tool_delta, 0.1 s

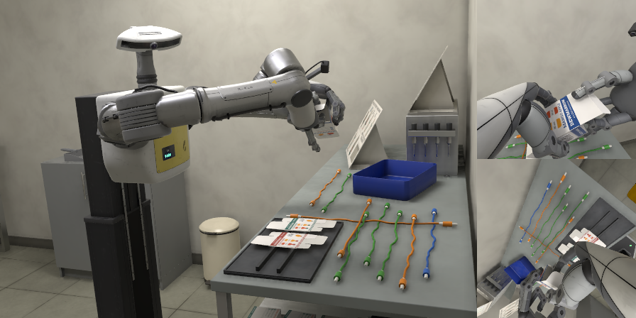R 198 173 1345, 39 8 92, 5 99 -11, 62, tips 15 28 134, 25 64 135, 5 150 123, -11 64 131. L 211 208 1395, 0 87 -50, -96 13 24, 63, tips 12 -11 134, 26 -89 136, 7 -90 135, -11 -46 60. Base. Camera 563, -1 21 98, 100 7 0

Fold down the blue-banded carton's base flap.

R500508496506503499499t500500500i500500500m500500500r500500500 L500500500500500500485t496482498i499508499m500510498r500501501 B500500500
